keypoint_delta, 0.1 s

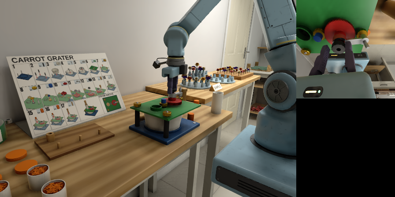R 105 177 760, 1 100 0, 49 -1 87, 37. Camera 328, 0 28 96, 100 -2 0

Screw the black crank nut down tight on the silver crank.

R499500500511500515488500486
